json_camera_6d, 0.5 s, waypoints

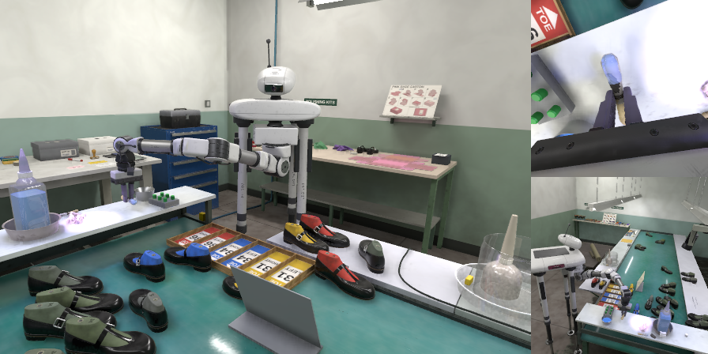R -561 89 1368, -3 97 24, -70 15 -70, 14. Base. Camera 1326, 2 -97 -24
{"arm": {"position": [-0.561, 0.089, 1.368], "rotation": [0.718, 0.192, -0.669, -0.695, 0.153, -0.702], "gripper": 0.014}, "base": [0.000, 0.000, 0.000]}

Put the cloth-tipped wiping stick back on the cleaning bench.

{"arm": {"position": [-0.577, 0.120, 1.392], "rotation": [0.831, 0.169, -0.531, -0.555, 0.182, -0.812], "gripper": 0.032}, "base": [0.000, 0.000, 0.000]}
